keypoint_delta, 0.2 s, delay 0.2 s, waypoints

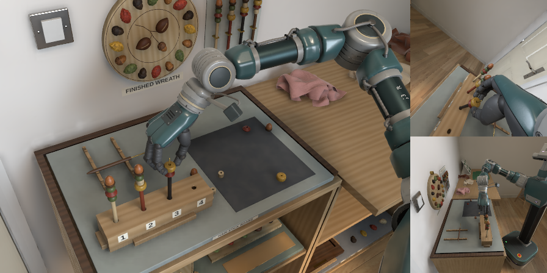R -44 608 583, 0 100 0, -85 0 -52, 19, tips 15 29 124, 24 63 125, 7 63 125, -10 42 56, -22 41 51. Base. Camera 785, 3 67 74, 100 -5 0

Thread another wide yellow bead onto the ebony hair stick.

R500504500504500503496500498t500497500i499503500m500503500r500500500l501499500 B500501500
